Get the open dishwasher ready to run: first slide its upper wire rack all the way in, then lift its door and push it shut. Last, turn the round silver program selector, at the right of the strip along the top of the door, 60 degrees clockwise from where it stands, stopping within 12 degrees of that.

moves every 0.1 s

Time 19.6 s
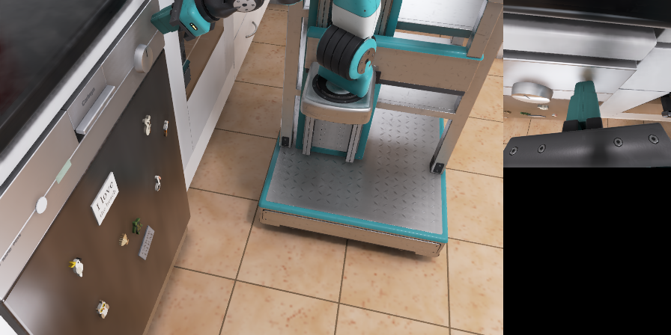C548 R453625457415550520509477597000e551570483

R512502492499498500540
R521508477499499505540
R521512466500501513540
R508513462501502521540
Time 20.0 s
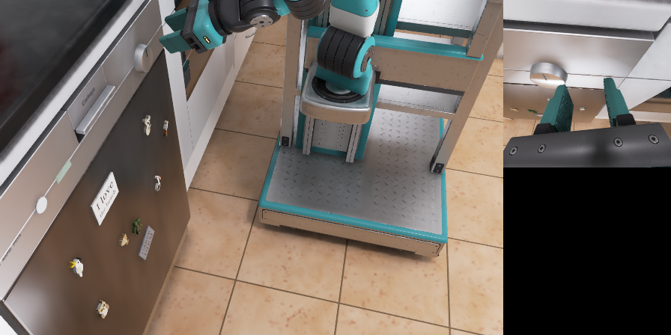C548 R459627449411542519511479597050e549570480

R496512463502503527527
R492509470502502524500
R495506479501500516500
R497503489500500508500
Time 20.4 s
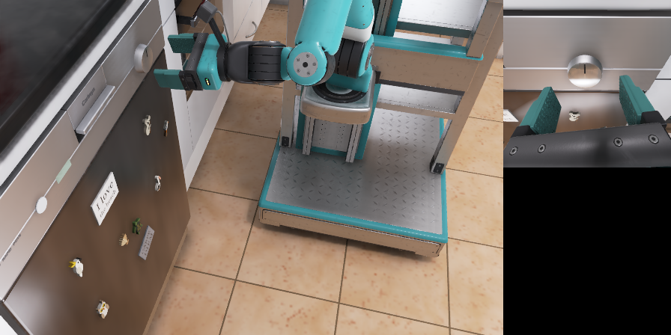C548 R458631436403512522520482596077e539577454

R498501497500500503500
hold
hold
R489498504500501500500
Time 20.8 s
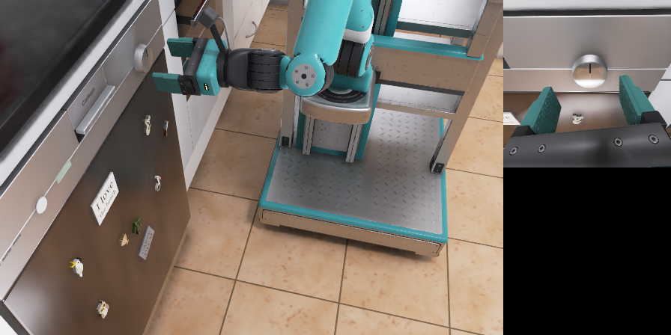C548 R457632435403509522520482596077e538578452

R479495507500503501496
R478496507
R482498505500501500493
R489499503
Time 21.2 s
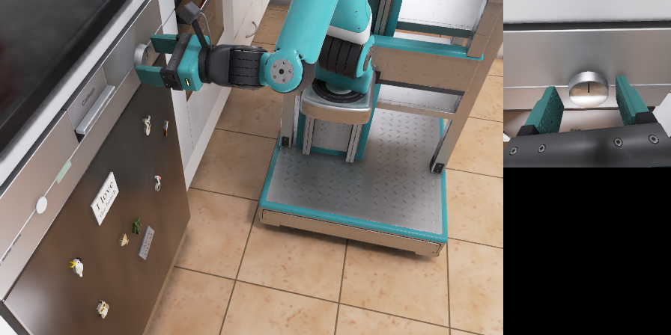C548 R449630438404509525523483596069e534578452

R495500502500500500460
R499500500500500500460
R499500499500500500460
R499500499500500500490
R499500499499500500490
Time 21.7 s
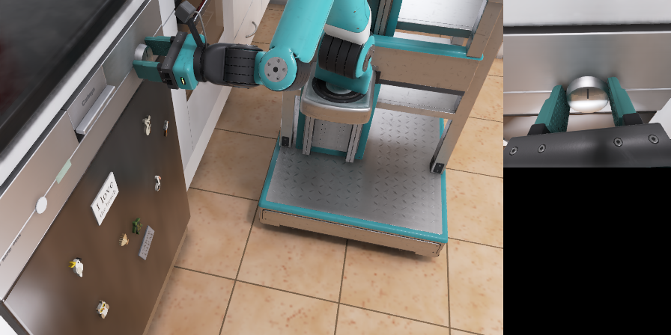C548 R447630438404509525524483596051e533578453

R499500499495500501490
R499500499490500503500
R499500499483500504500
R499500499478500505500
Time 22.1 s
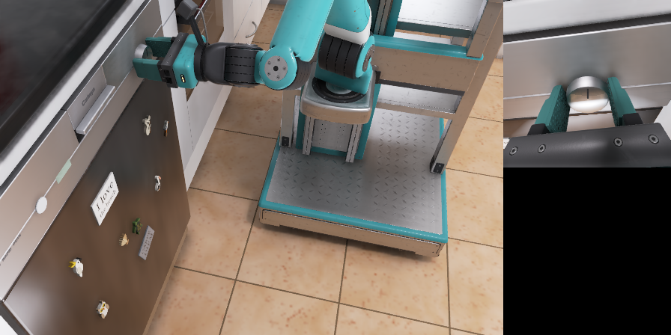C548 R447630438403509524524496597051e533578453

R499500499476500506500
R499500499476500506500
R499500499476500506500
R499500499476500506500
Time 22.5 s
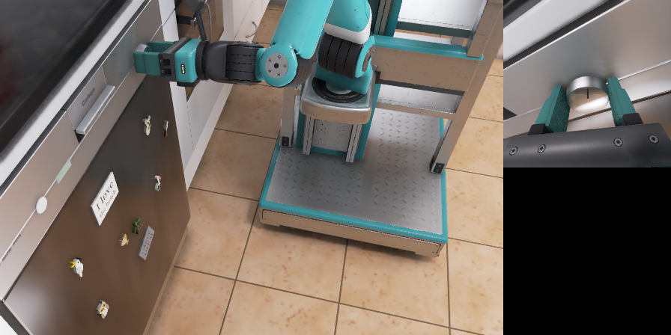C548 R447630439403508521523531592051e534578454

R499500498475500506500
R499500498475499506500
R499500498476499506500
R499500498478499506500
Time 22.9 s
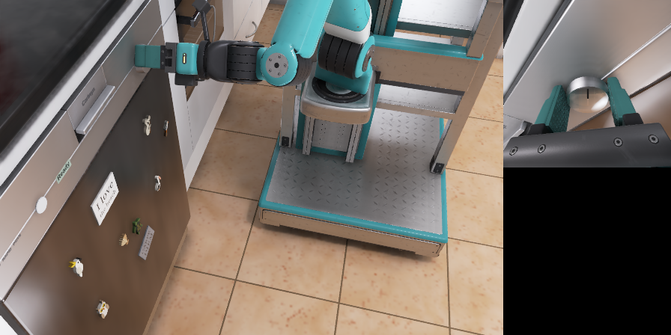C548 R448630439402507519519563576051e534578455

R499500498483499504500
R499500497488499503500
R499500497493499502500
hold
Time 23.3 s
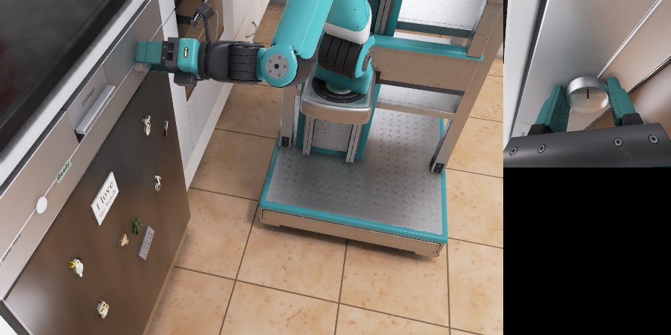C548 R448631439402506518516576563051e534578455

hold
R498499497500499500526
hold
R499500499
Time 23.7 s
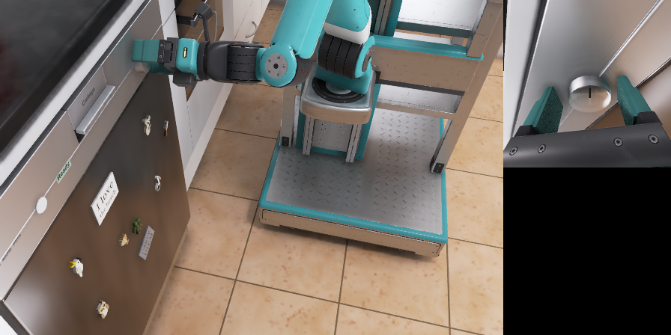C548 R447630439402506517516576563077e533578455

hold
R503500499
R511498496
R520495492500500500512
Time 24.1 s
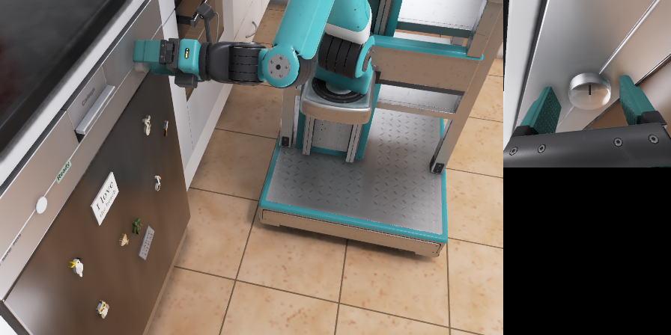C548 R449630438402506517515576563077e534577454

R523487483
R520481476500501500517
R514483478
R508488485
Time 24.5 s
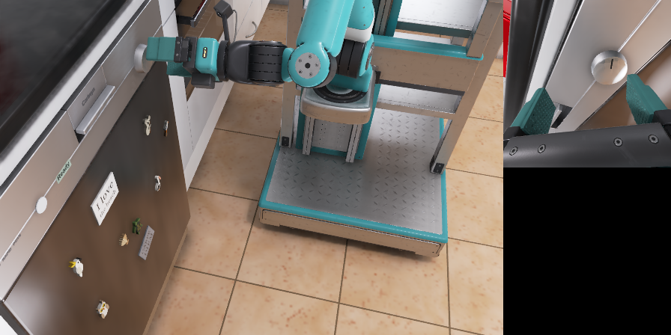C548 R457624430402506518516576563094e540576454

R504494493
hold
hold
hold
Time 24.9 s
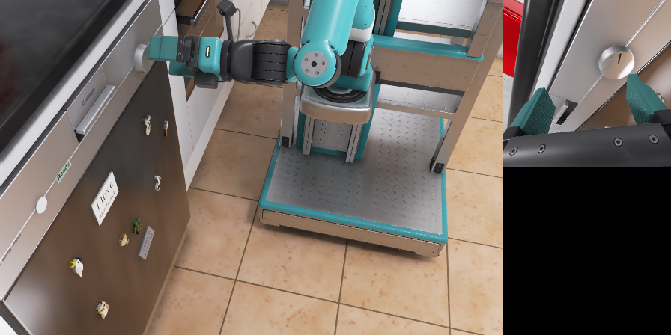C548 R458622428402506518516576563094e541576454

hold
hold
hold
hold
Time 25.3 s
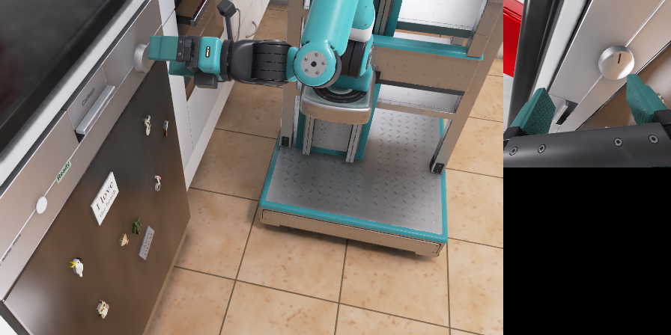C548 R458622428402506518516576563094e541576454

hold
hold
hold
hold
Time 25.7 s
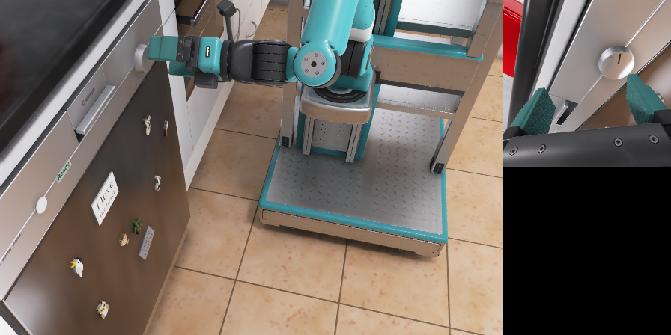C548 R458622428402506518516576563094e541576454

done
